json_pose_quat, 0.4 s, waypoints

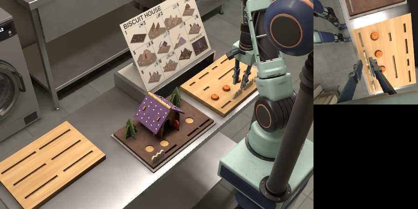R 347 -307 108, 0 1 -100, 100 1 0, 26. Base. Camera -288 825 1196, 50 -51 -70, -71 -71 0
{"arm": {"position": [0.347, -0.307, 0.108], "rotation": [0.003, -0.705, -0.709, -0.002], "gripper": 0.026}, "base": [0.000, 0.000, 0.000]}

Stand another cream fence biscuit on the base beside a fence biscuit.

{"arm": {"position": [0.347, -0.310, 0.065], "rotation": [-0.006, -0.705, -0.709, 0.004]}}
